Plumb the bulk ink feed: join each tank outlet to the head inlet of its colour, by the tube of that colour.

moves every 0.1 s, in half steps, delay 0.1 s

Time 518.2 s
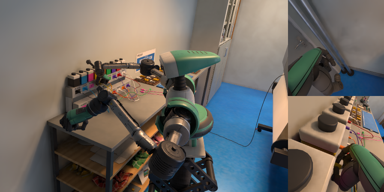C523 R431653651471594517550500586000t516537606i519559608m506545563r490543556l478542551e516607635 L435633462478596515595518527013t517473606i517433608m506457574r490460566l478461560e527617402

Rt500499500i500502500
Rt500498500i500502500
Rt500495500i499505499m500499502r500499501l500499501
Rt501491501i499507499m500499505r500500503l500500503
Rt501493501i499504500m500500506r500499504l500499504
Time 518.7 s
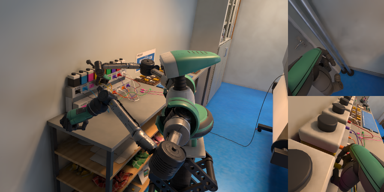C523 R431654651471594517550500586008t516532606i518564608m506545564r490543557l478541552e516607635 L436633462478596515595518527013t517473606i517433608m506457574r490460566l478461560e527617402

R503498499t501497500m500500506r500497505l501497504
R513490497m500500505r500498505l501498504
R526482498m500499504r500499504l501499504
R554476509m500499503
R577476526498498499500r500500502e573488551
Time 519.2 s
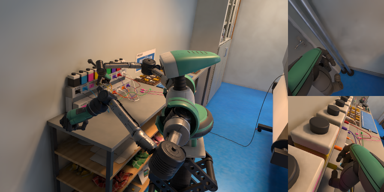C523 R434651650471594517550500586014t517527606i517567608m506544573r490541564l479539558e518607637 L435633462478596516595518527013t517473606i517433608m506457574r490460566l478461560e527617402

R591482542498496499500
R594490553500492500500
R593496559500492500500
R590500562500492500500
R588502565500492500500
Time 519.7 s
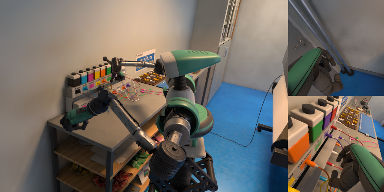C523 R458648663470594516545500589013t517527606i517567608m506543574r490541565l479539559e541608650 L436633462478596516595518527013t517473606i517433608m506457574r490460566l478461560e527617402

R587504567500492500500
R586506569502492501500
R585508570502492501500
R584510570499492502500
R584512570499492502500e590548486
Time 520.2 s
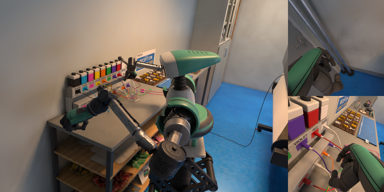C523 R481649681467594514538500592013t517527606i517567608m506543574r490541565l479539559e569618655 L436633462478596516595518527013t517473606i517433608m506457574r490460566l478461560e527617402

R584516570502492501500e582552481
R581520570502492501500
R581524570502492501500
R582528569501494503500
R579538565501494503500e559532467
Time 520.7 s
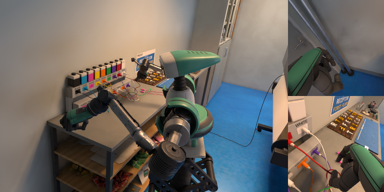C523 R502654700465593512531500595013t517527606i517567608m506543574r490541565l479539559e590630650 L436633462478596516595518527013t517473606i517433608m506457574r490460566l478461560e527617402

R576546563501492503500e550532467
R568560557502492501500e542526470
R557572547502494501500e537522472
R539572533500496500500e523516481
R524564519
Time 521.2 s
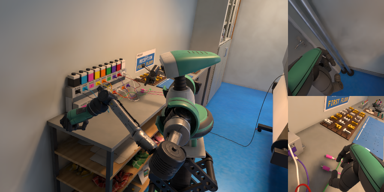C523 R520670715463593510525500597013t517527606i517567608m506543574r490541565l479539559e604638642 L436633462478596516595518527013t517473606i517433608m506457574r490460566l478461560e527617402

R510548507
R504530502
R500514500
hold
hold
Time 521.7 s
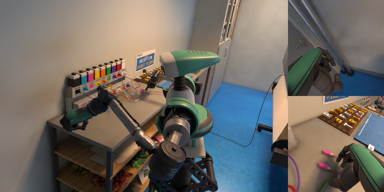C523 R522679717463593509525500597013t517527606i517567608m506543574r490541565l479539559e605639640 L436633462478596515595518527013t517473606i517433608m506457574r490460566l478461560e527617402

R500498500
R497500501t500502500i500498499
R489506503502500501500i500497499
R481514506501500503500i500498500
R476526508i500498499
R473536509501498503500t501504498i501496498m500500498r500500498l500501498
R478536507t501500500i500499500m500500501r500500501l500500501
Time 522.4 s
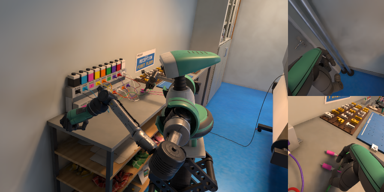C523 R518682718462592510525500597010t517529606i518565608m506543574r490541565l479539559e603638642 L436633462478596515595518527013t517473606i517433608m506457574r490460566l478461560e527617402

R489530503t500501501i500499501m500500501l500500501
R496520500t500500501i500500501r500500501e492508503
R498512499t500503499i501497499m500500498r500500498l501500499
R500506500t500501500i500499500m500501500r500499500l501500500
Rt500503499i500497499m500500499r500500499l500500499
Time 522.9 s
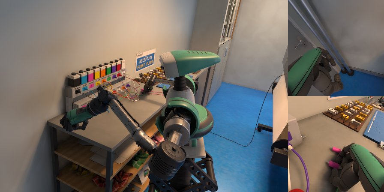C523 R515689719462592510524500597006t518531606i518562607m506543574r490541565l479539559e600639643 L436633462478596515595518527013t517473606i517433608m506457574r490460566l478461560e527617402

Rt499500501i499501501m500500501r500500501l500500501
Rt500501501i500498501
Rt500503501i501496501
Rt500504500
Rt500500499i500499499
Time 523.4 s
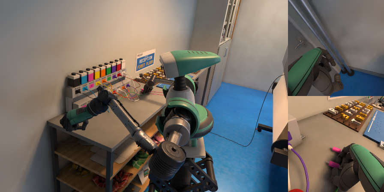C523 R515689719462592510524499597004t518533607i518560608m507543574r490540566l479539560e600639643 L436633462478596516595518527013t517473606i517433608m506457574r490460566l478461560e527617402

Rt500503498i500497498m500500499r500500499l500500498
Rt501506497i501494496m500500497r500500497l501500497
Rt500507497i501493497
R500500500m500500497r500500497l501501497
Rt500503499i500497499m500500497r500500497
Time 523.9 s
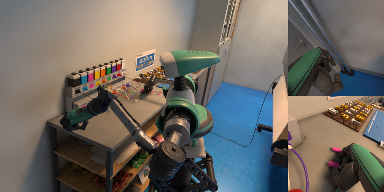C523 R515689719462592510524499597002t518534606i519558607m507543571r490540564l479539557e600639643 L436633462478596515595518527013t517473606i517433608m506457574r490460566l478461560e527617402

Rm500500497l500500498
Rm500500497r500500497l500500498
Rm500500497
Rr500501498l500501498
hold
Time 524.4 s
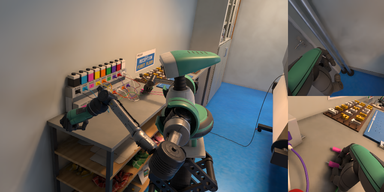C523 R515689719462592510524499597002t518534606i518559608m507544566r490540559l479540554e600639643 L436633462478596515595518527013t517473606i517433608m506457574r490460566l478461560e527617402

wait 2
R500502500
hold
Rm500501499r500501499
Rt500504498i501496498l500501499
Rt500505498m500501498r500501499
Rt501511495i502490495m500500499e497488505
R502500501t502520489i503482489m500500501l500500501e500466509
Rt503523485i504479485m500500501e499458511
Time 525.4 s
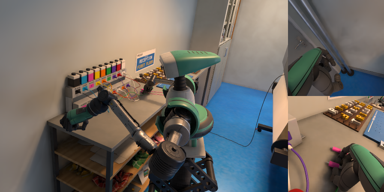C523 R515689719462592510524499597002t518535606i519558607m507545564r490542557l478541552e600638644 L436633462478596515595518527013t517473606i517433608m506457574r490460566l478461560e527617402

Rt503522486m500500499r499501499l500500499e496456512
Rt503518489i503483489m500500497r499501498l500501498e495456511 Le501502498
R500498500t502514493i502487493e491456509
R501498503t502511494i502489494m500501498e488458510
Rm500501500e489462508
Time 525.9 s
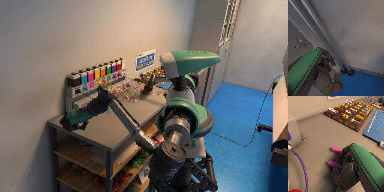C523 R515689719462592510524500597000t518536605i518558607m507545562r490543556l478542551e599626646 L436633462478596515595518527013t517473606i517433608m506457574r490460566l478461560e527617402

R502498501e490464506
Re491464504
R500498500e486468506
Re487466504
Re487466503
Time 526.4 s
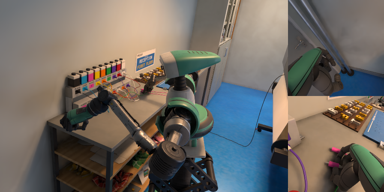C523 R515689719461592509524500597001t518535606i520558608m507546562r490543556l478542551e597616648 L436633462478596515595518527013t517473606i517433608m506457574r490460566l478461560e527617402

Re485468503
R500498500e483468503
Re483468503
R500498500e481470502
Re482466500
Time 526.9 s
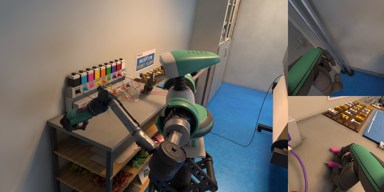C523 R515690719462592509524500597001t518535606i520558608m507546562r490543556l478542551e593608649 L436633462478596515595518527013t517473606i517433608m506457574r490460566l478461560e527617402

R502498501e479470501
R499490502e482472500
R500480500e493478496
R501458498
R503430499
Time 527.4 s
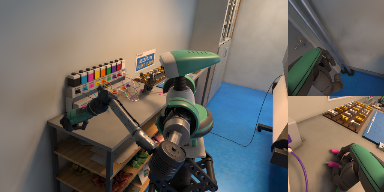C523 R515688719461592509524500597001t518535606i520558608m507546562r490543556l478542551e588600648 L436633462478596515595518527013t517473606i517433608m506457574r490460566l478461560e527617402

R502406496502502501500
R501392494500504500500
R502388492500506500500t502513493i501487493
R505388489500506500500t502516491i501485491
R509394482500506500500t503519488i503482488
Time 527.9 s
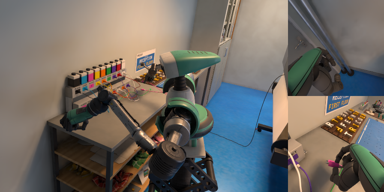C523 R516664718462592511527500596001t518535606i519558607m507546562r490543556l478542551e594591643 L436633462478596515595518527013t517473606i517433608m506457574r490460566l478461560e527617402

R515400467500506500500t503521486i504480486
R514420446500506500500t504524484i505478484
R501452420499506502500t504526482i505476482
R480482402497506501500e518486478
R460494399498506499500e503496495
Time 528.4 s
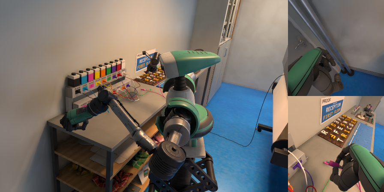C523 R518641706462591514532499595000t518536605i518558607m507546562r490543556l478542551e601582633 L436633462478596515595518527013t517473606i517433608m506457574r490460566l478461560e527617402

R447498401500506500500e487498509
R439500404500506500500
R435500406
R432500409497504501500
R428500412499506502500
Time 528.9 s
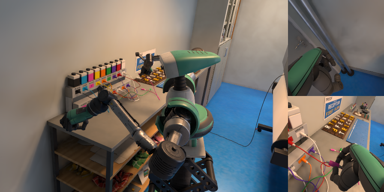C523 R505640681463592516537499593000t518536605i519558607m507546562r490543556l478542551e597582635 L436633462478596515595518527013t517473606i517433608m506457574r490460566l478461560e527617402

R423502414500506500500e416520547
R423502418500506500500e405520541
R425502423499506502500e400510528
R425502428499504502500e398486506
R419502430499504502500e390460482
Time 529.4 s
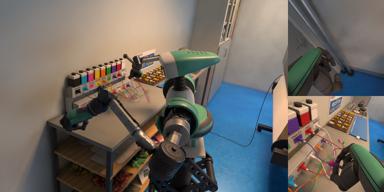C523 R486640658464591518543499590000t518536605i519558607m507546562r490543556l478542551e575585646 L436633462478596515595518527013t517473606i517433608m506457574r490460566l478461560e527617402

R413504429499504502500e385448461
R408506429499504502500e384460454
R405508431499504502500e387480453
R402512437499504502500e388506461
R401518443499504502500e390530469
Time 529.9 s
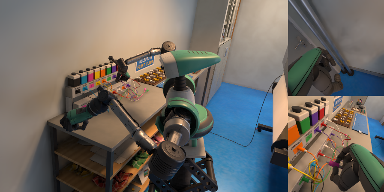C523 R464641640465591520548499588000t518536605i519558607m507546562r490543556l478542551e545576637 L436633462478596515595518527013t517473606i517433608m506457574r490460566l478461560e527617402

R402526450e397548472
R406536459e408556473
R422544476499500502500e429546473
R439542491e447530471
R462534501e467522481
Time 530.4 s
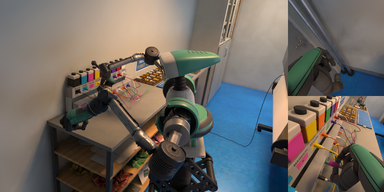C523 R441649629466592521551499586000t518536605i519558607m507546562r490543556l478542551e519587628 L435633462478596515595518527013t517473606i517433608m506457574r490460566l478461560e527617402

R479520505501498503500
R492508503t503523484i505478483
Rt502519488i504481487m500500499r500501499l500500499
Rt501515491i503484490m500501498r500501498
Rt501511494i502488493m500500498
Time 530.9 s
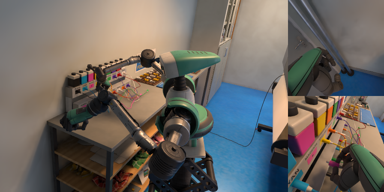C523 R435655629465591521551500586000t518536605i519558607m507546562r490543555l478542550e515590626 L436633462478596515595518527013t517473606i517433608m506457574r490460566l478461560e527617402

Rm500499500r500501500
Rm500499501r500500501l501500501
hold
R495498504
R490498511499500497500
